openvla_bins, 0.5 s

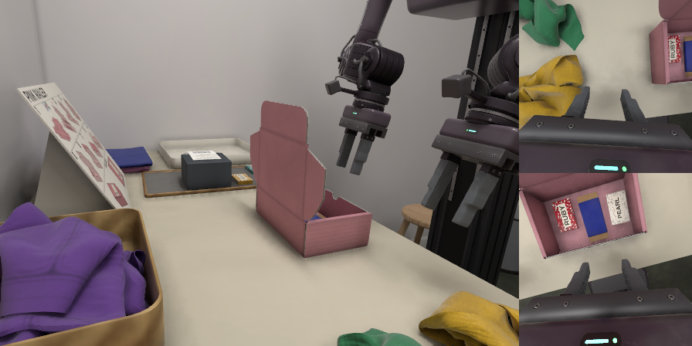R 191 -17 707, -26 94 21, -23 -27 93, 52. L 261 49 462, -38 91 17, -22 -27 94, 50. Base. Camera 290, 4 -96 -27

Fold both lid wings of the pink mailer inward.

85 100 143 112 61 125 120 87 92 148 115 114 185 116 128 128 128
